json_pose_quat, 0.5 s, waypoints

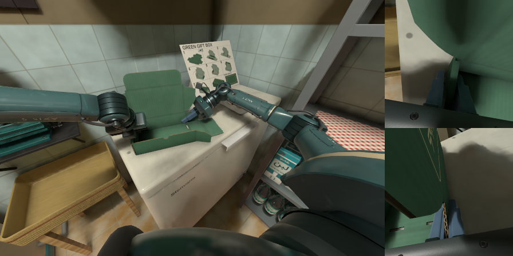R 540 -200 23, 10 86 -51, 99 -12 0, 3. L 539 3 29, 58 -7 -81, -12 -99 0, 16. Base. Camera 107 -37 349, 70 -33 -63, -43 -90 0
{"right": {"position": [0.540, -0.200, 0.023], "rotation": [0.331, -0.650, -0.576, -0.370], "gripper": 0.003}, "left": {"position": [0.539, 0.003, 0.029], "rotation": [0.020, 0.949, -0.056, 0.309], "gripper": 0.016}, "base": [0.000, 0.000, 0.000]}

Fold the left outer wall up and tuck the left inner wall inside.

{"right": {"gripper": 0.020}, "left": {"position": [0.540, 0.003, 0.029], "rotation": [0.021, 0.948, -0.055, 0.313], "gripper": 0.000}}
